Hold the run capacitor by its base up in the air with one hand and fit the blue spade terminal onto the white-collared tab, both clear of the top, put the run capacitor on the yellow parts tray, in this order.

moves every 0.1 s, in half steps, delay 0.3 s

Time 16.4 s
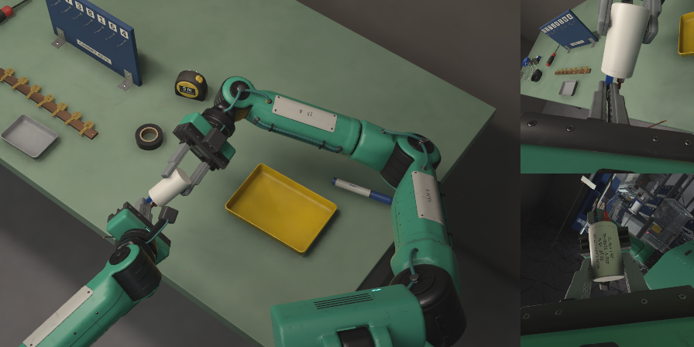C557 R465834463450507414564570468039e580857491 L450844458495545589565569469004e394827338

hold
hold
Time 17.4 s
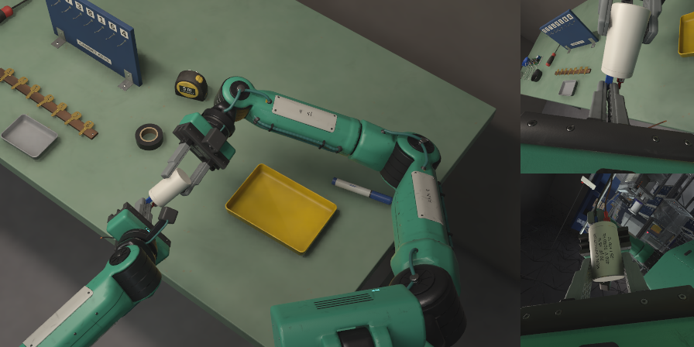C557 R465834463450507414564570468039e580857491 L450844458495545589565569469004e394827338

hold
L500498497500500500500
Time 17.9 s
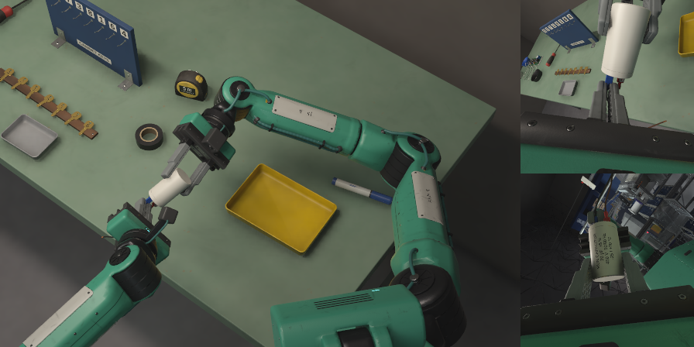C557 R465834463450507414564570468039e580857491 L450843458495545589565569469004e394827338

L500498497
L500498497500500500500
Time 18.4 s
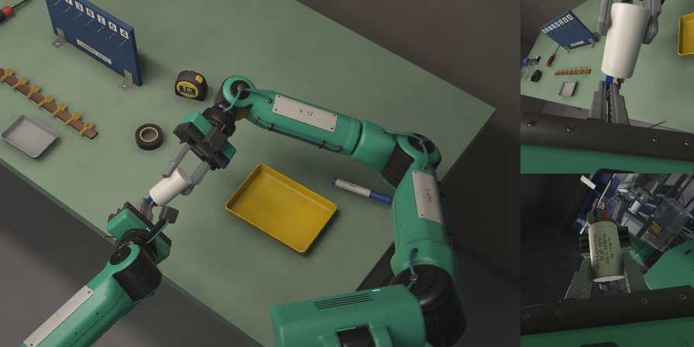C557 R466834464450507413564570468039e580857491 L450843459495545589565569468004e394827338

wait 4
L500498497500500500510
L500498497500500500508
hold
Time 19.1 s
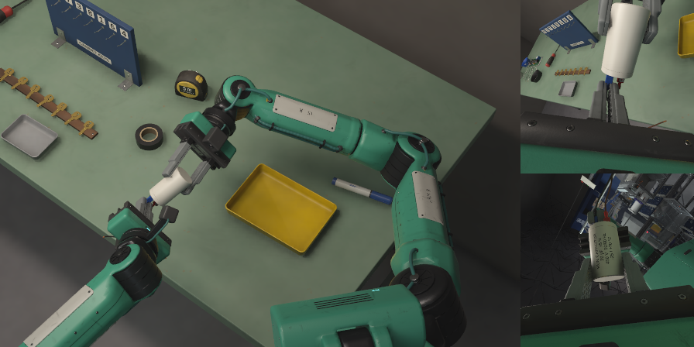C557 R466834464450507413564570468039e580857491 L450843459495545589565569468004e394827338

hold
L499498493
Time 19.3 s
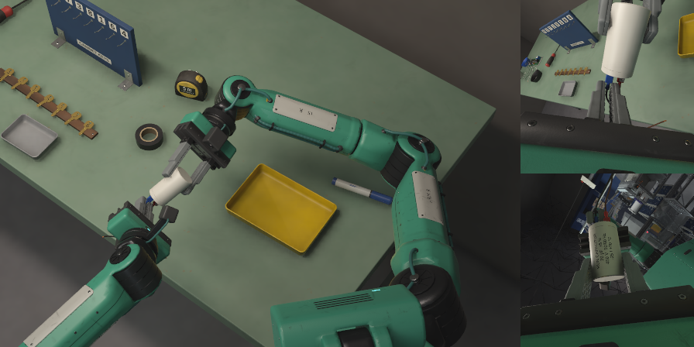C557 R466833464450506413564570468039e580857491 L450843459495545589565569468012e394827338

L494500487500498500500
R502502499505502503500 L490498479
R507510505515506511500 L491492471
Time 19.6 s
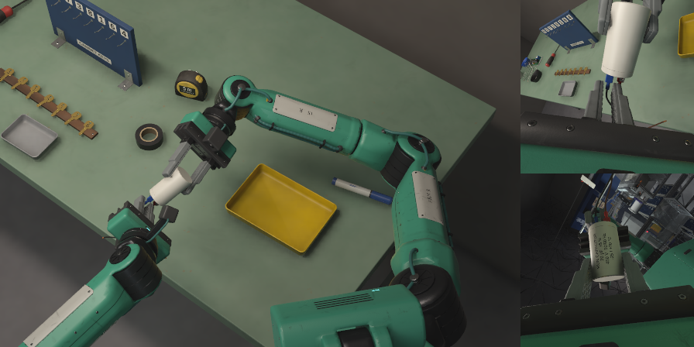C557 R466834464450506413564570468039e580857491 L450843459495545589565569468012e394827338

R516522513528512518500 L495488465498500501518
R524532519540516523500 L497488466
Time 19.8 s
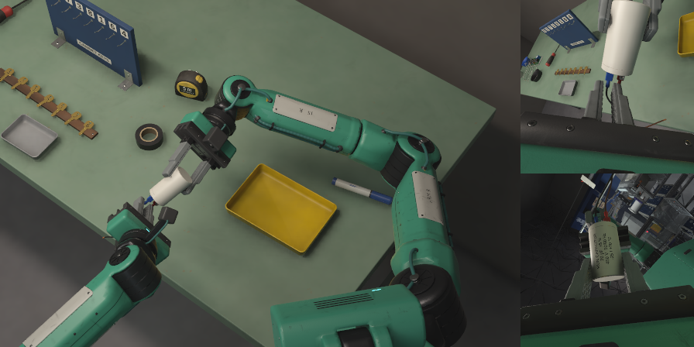C557 R466834464450507414563571469039e580857491 L449843457494546589565569469012e393827336

R528536524550516529500 L497488466
R527540527554514528500 L497488466
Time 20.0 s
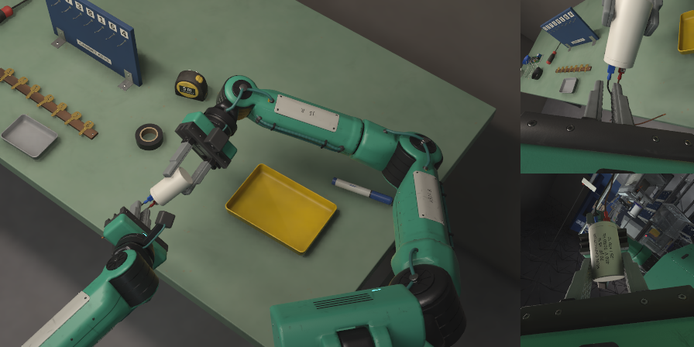C557 R467836465447510416559576472039e584856490 L448843454494546589565569469012e392826333

R527540527555512525500 L495488465
R527540527558510522500 L493488467
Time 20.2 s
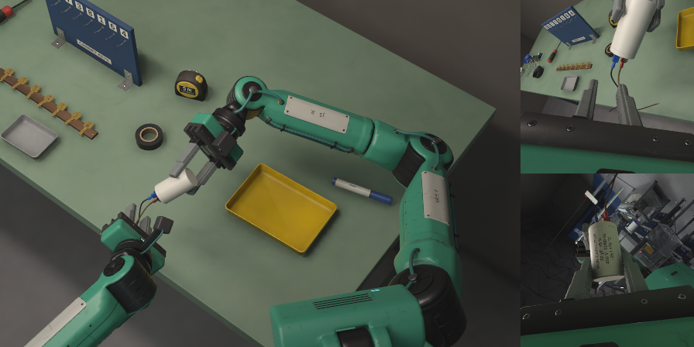C557 R470841468439522424547587487039e591855490 L448841450494546589565569468030e392826330

R529540528559508521500 L492486468e493490470
R529538528559506518500 L492484468e493484467
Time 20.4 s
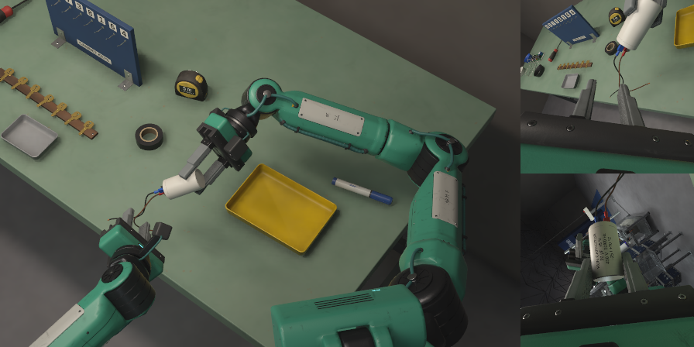C557 R473844471434529431541591499039e598853489 L447840447494546589565569468030e391825327

R530538527561504514500 L490486466
R532538528561502511500 L489486468
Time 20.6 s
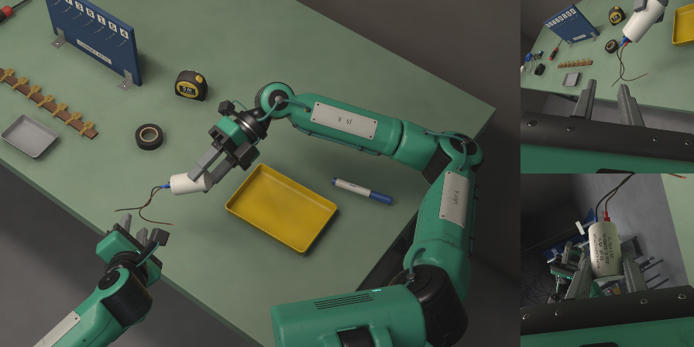C557 R476849474429538441533592519039e605851487 L446839444494546589565569468030e390824323

R532538528562502508500 L486484470
R532538526562500506500 L484486472
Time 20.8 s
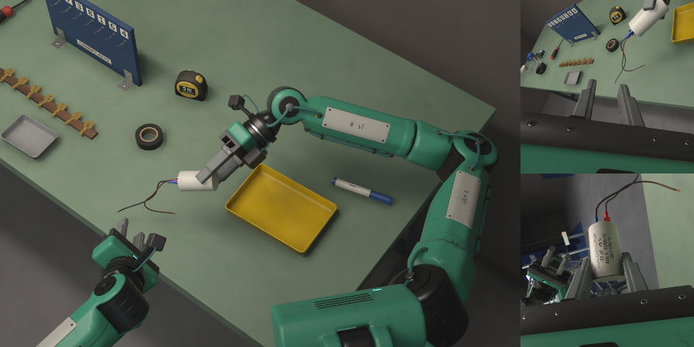C557 R479854478425546452528587539039e611848486 L445838440494546589565569468030e389823320

R535536523562496503500 L485486473
R538536520561496498500 L486486477
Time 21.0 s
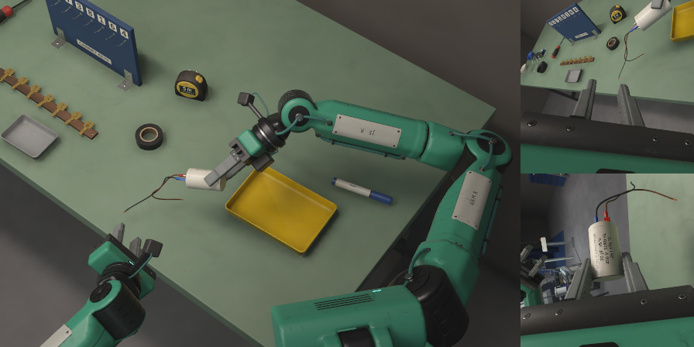C557 R483858481423553465526577559039e616845484 L444836437494546589565569468030e389822316

R541536518563494494500 L489488483
R543536517563494491500 L491492489
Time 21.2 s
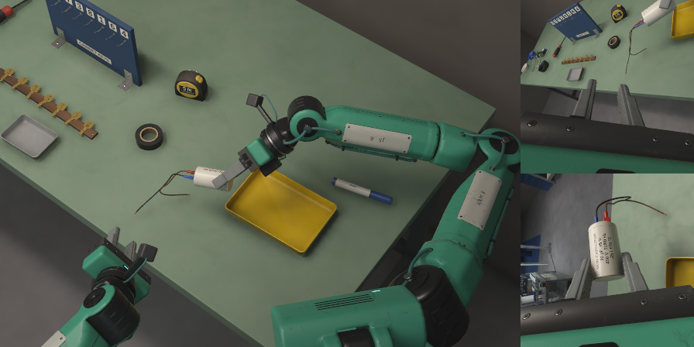C557 R487864485423560481524556579039e621842482 L442834434494546589565569468030e389821312

R547536513555494491500 L494496492
R556542505542494491500
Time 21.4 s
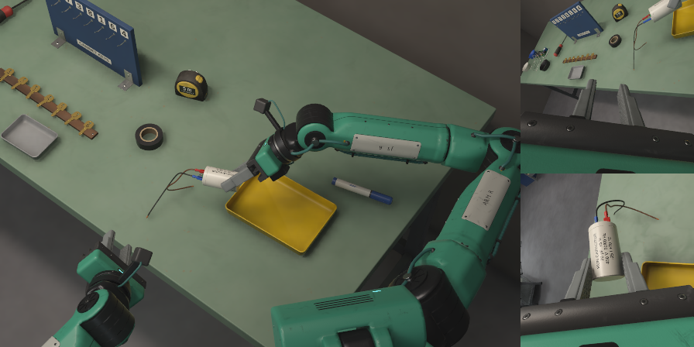C557 R490867487424564491524541588039e626838480 L441833432494546589565569468030e388820310

R561544498528496493500
R562540490512500495500
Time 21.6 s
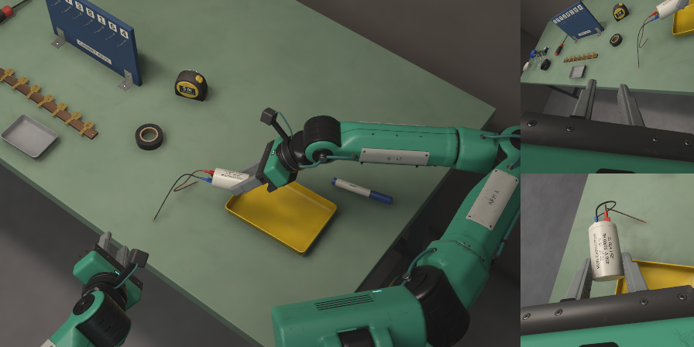C557 R497872489427568508522513597039e630834478 L440833431494546589565569468030e388820309

R554534489
R539524491500500500500 L500498497
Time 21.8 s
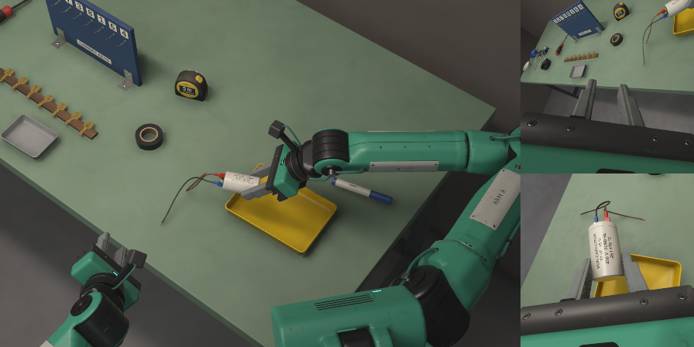C557 R502876489428569513521503598039e635829475 L439833431494546589565569468030e388820308

R524514491
R510504494
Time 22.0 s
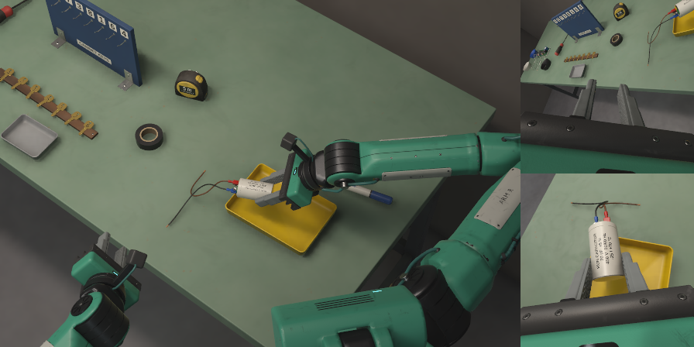C557 R508881488429569515521500598039e639823471 L440833431494546589565569468030e388820308

R503500497
hold
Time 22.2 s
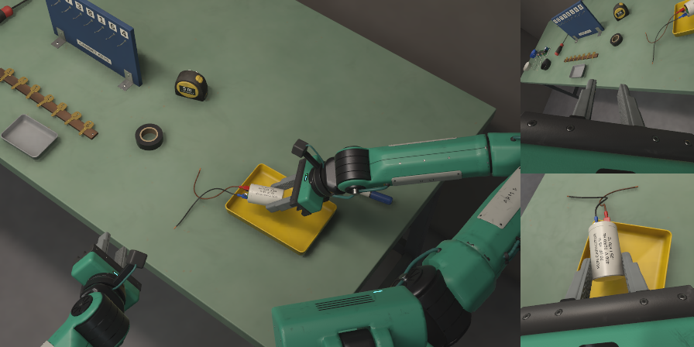C557 R512883487429569515521500598039e640820470 L440833431494546589565569468030e388820309

hold
R512506495
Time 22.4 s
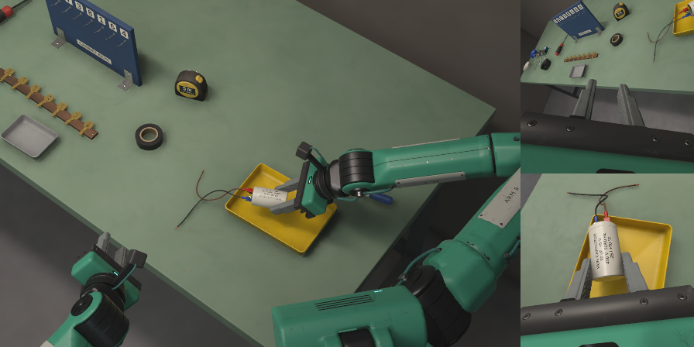C557 R513884487429569515521500598039e640819470 L440833431494546588565569468030e388820309

R526514491
R535522486
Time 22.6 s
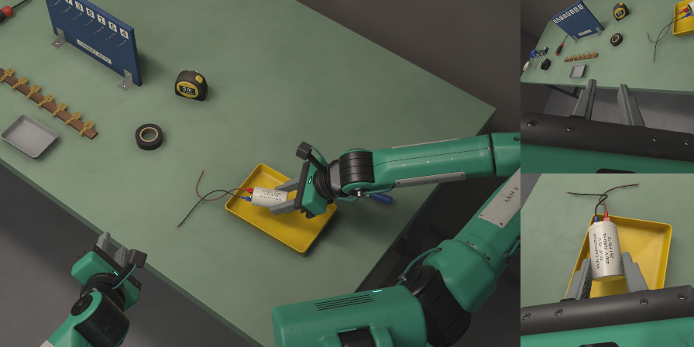C557 R513884487429569515521500598039e640819470 L440833431494546588565569468030e388820309

R538528486
R525528489
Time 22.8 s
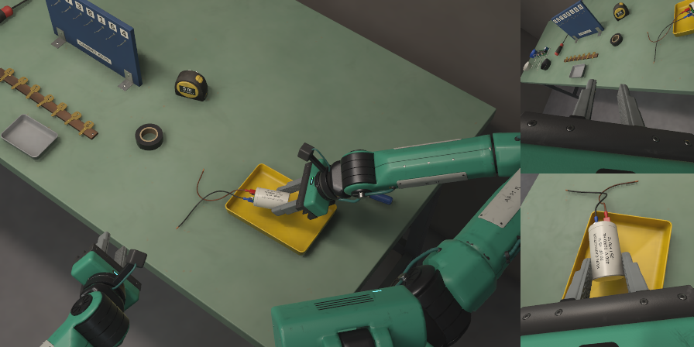C557 R515886487429569515521500598039e642817468 L440833432494546588565569468030e388820309

R512526493 L500498497
R503518497
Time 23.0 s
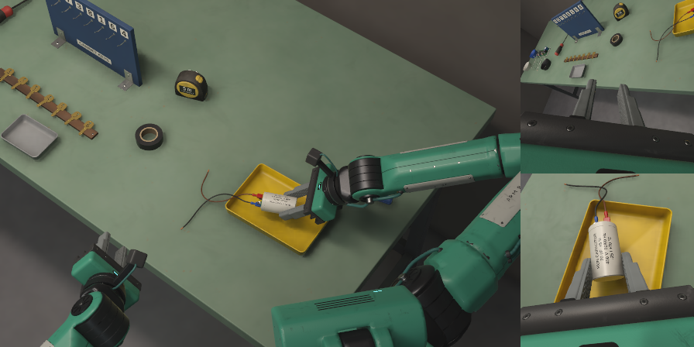C557 R520889485429569515521500598039e643813467 L440833431494546589565569468030e388820309

R502510499
R500502497
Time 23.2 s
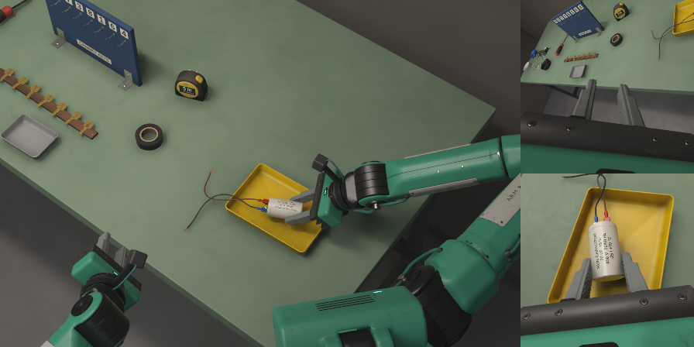C557 R521892485429569515521500598039e643814467 L440833431494546588565569468030e388820309

hold
hold
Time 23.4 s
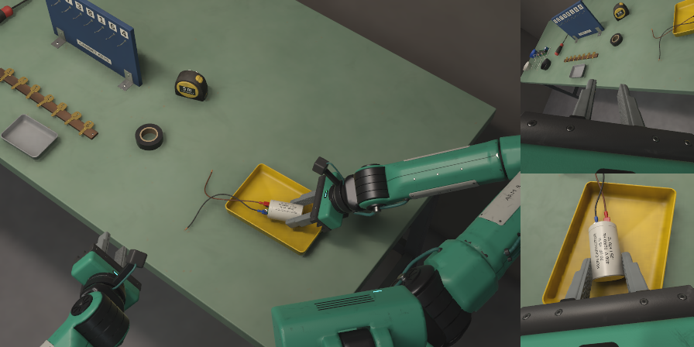C557 R521894485429569515521500598039e643814467 L440833431494546588565569468030e388820309

R500498497
hold
hold
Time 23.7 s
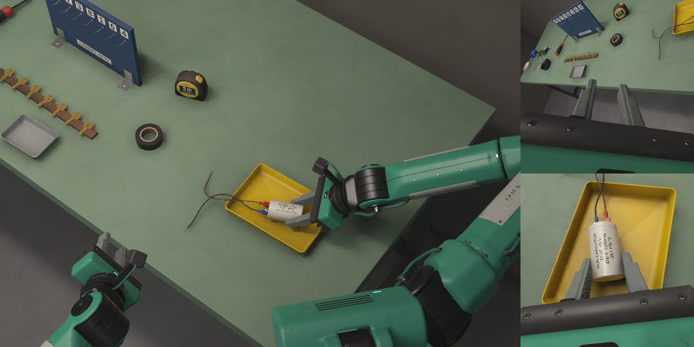C557 R521894485429569515521500598039e643814467 L440833431494546588565569468030e388820309

hold
R500498497500500500514
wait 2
R500498497
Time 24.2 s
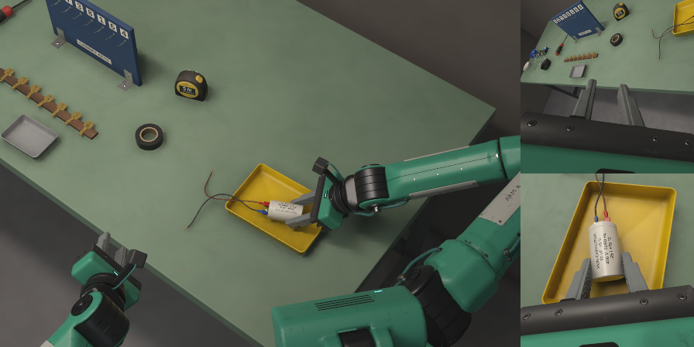C557 R521894485429569515521500598039e643814467 L440833431494546588565569468030e388820309

hold
R503490497
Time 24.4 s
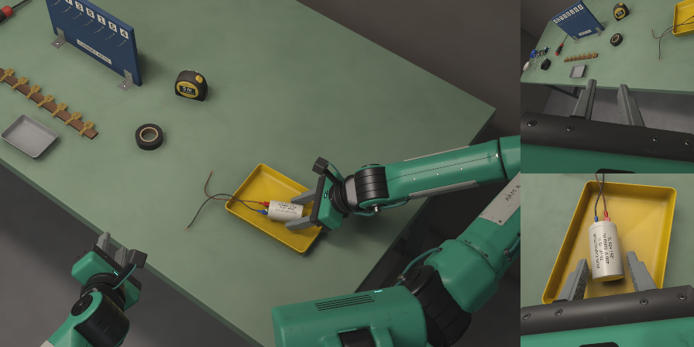C557 R521894485429569515521500598053e643814467 L440833431494546588565569468030e388820309

R506478495
R515458493
R526440491
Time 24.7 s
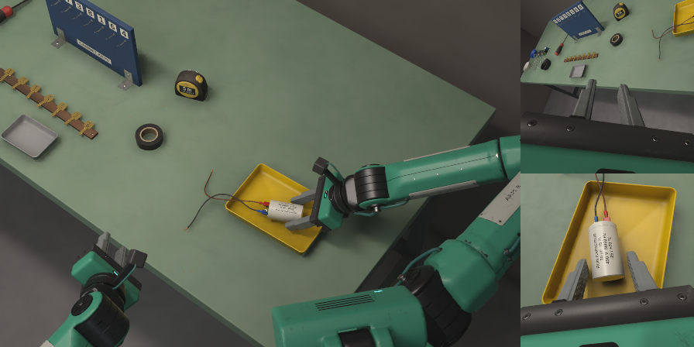C557 R521893485429569515521500598053e643813467 L440833431494546588565569468030e388820309

R539422491
R547414487
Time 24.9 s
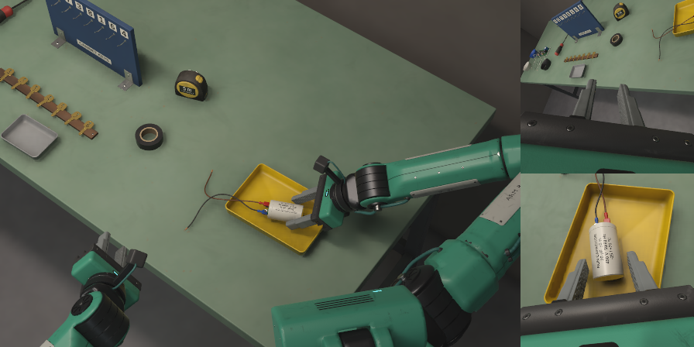C557 R522890485429569515521500598053e644809465 L440833431494546588565569468030e388820309

R544418487500502500500
R538432489
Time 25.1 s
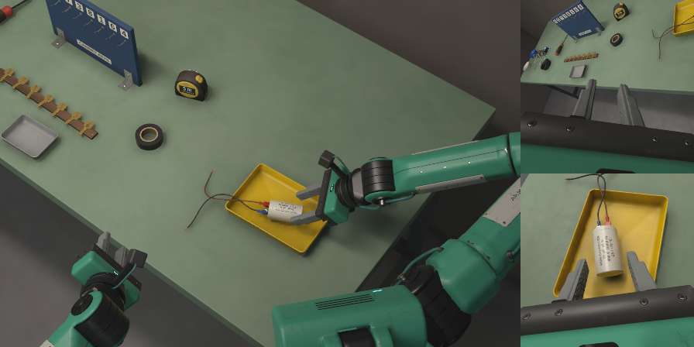C557 R526883484429569515521500598053e646799459 L440833431494546588565569468030e388820309

R529450491
R520466493 L502498499501500502500
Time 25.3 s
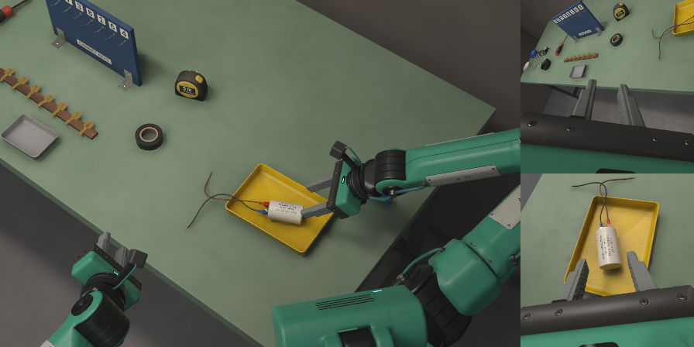C557 R531874483430569516521499598053e647786450 L440832431494546589565569468030e388820309

R510480497500498500500
R503492497
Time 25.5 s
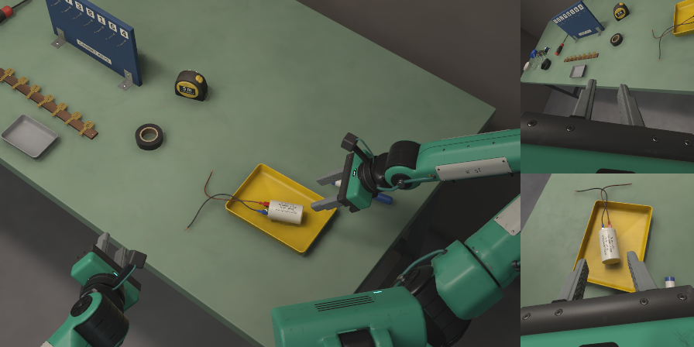C557 R535867482430569516522499598053e651784443 L439833431494546589565569468030e388820308

hold
hold
